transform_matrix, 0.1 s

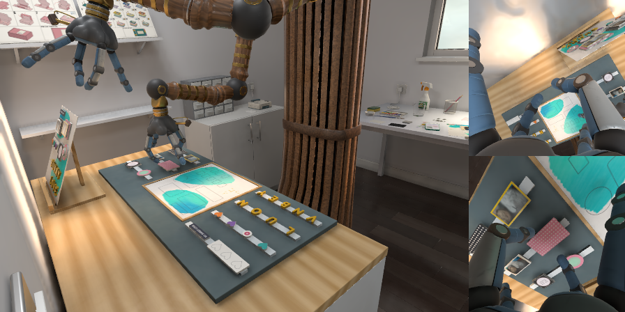R 587 -243 68, 0 0 -100, 100 0 0, 73, tips 0 -47 179, 146 0 157, 0 46 179, -146 0 157. L 868 -80 421, 37 -6 -93, 19 -97 14, 32, tips 0 26 178, 144 0 159, 0 -25 178, -140 0 163. Base. Camera 1046 874 505, -55 -75 -36, -79 60 -6
right matrix: -0.002 1.000 0.004 0.587 1.000 0.002 0.000 -0.243 0.000 0.004 -1.000 0.068; gripper: 0.073; thumb: 0.000 -0.047 0.179; index: 0.146 0.000 0.157; middle: 0.000 0.046 0.179; ring: -0.146 0.000 0.157
left matrix: 0.909 0.192 0.370 0.868 0.229 -0.972 -0.060 -0.080 0.348 0.139 -0.927 0.421; gripper: 0.032; thumb: 0.000 0.026 0.178; index: 0.144 0.000 0.159; middle: 0.000 -0.025 0.178; ring: -0.140 0.000 0.163
base: 0.000 0.000 0.000

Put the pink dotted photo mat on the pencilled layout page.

right matrix: -0.002 1.000 0.003 0.587 1.000 0.002 -0.002 -0.243 -0.002 0.003 -1.000 0.068; gripper: 0.074; index: 0.146 0.000 0.158; middle: 0.000 0.047 0.179; ring: -0.146 0.000 0.158
left matrix: 0.942 0.039 0.333 0.849 0.070 -0.994 -0.082 -0.031 0.328 0.101 -0.939 0.419; gripper: 0.030; index: 0.142 0.000 0.161; middle: 0.000 -0.024 0.178; ring: -0.143 0.000 0.160
